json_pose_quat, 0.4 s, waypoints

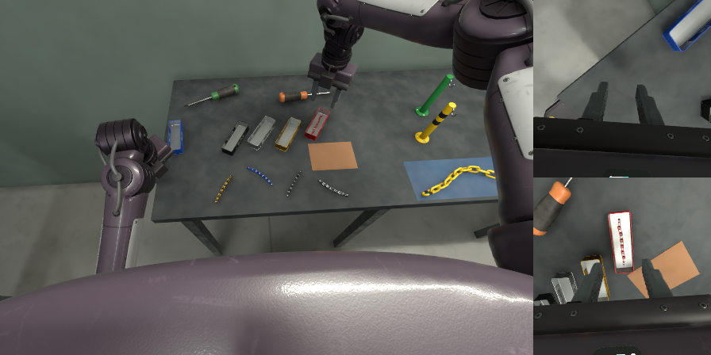R 640 -205 901, 0 0 -100, -53 -85 0, 50. L 449 256 856, 20 7 -98, 73 -67 10, 36. Camera 120 -4 1422, 46 -3 -89, -6 -100 0
{"right": {"position": [0.640, -0.205, 0.901], "rotation": [0.000, -0.961, 0.276, 0.000], "gripper": 0.050}, "left": {"position": [0.449, 0.256, 0.856], "rotation": [0.010, 0.908, 0.406, 0.104], "gripper": 0.036}}

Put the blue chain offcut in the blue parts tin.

{"left": {"position": [0.457, 0.106, 0.860], "rotation": [0.046, 0.909, 0.408, 0.072]}}
